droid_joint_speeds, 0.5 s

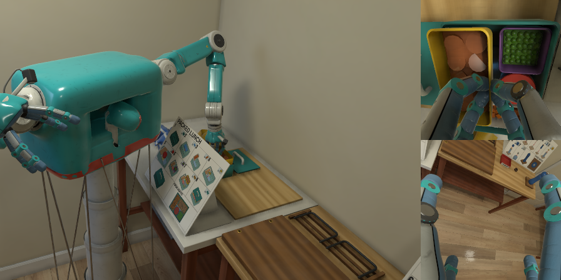R joints 21 71 42 130 -69 98 -76, 317 -352 530, 57 52 -63, 65 -76 -5, 126, tips 0 -73 123, 72 0 123, 0 72 123, -72 0 123. L joints 22 107 -78 137 -135 45 -10, 179 488 107, 6 13 -99, 31 -94 -11, 2, tips 0 6 123, 9 0 123, 0 -9 122, -7 0 122. Torso joints 620. Base. Camera 891 -693 879, -48 75 -46, 82 57 9

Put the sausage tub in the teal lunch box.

[0.00, 0.00, -0.01, 0.00, 0.00, -0.01, 0.00, 0.00, 0.000, 0.000, 0.000, 0.000, 0.000, 0.000, 0.000, 0.000, 0.000, 0.000, 0.000, 0.000, 0.00, -0.13, -0.05, -0.30, 0.39, -0.25, -0.41, 1.00, 0.000, 0.000, 0.000, 0.000, 0.000, 0.000, 0.000, 0.000, 0.000, 0.000, 0.000, 0.000, 0.000, 0.000, 0.000, 0.000]
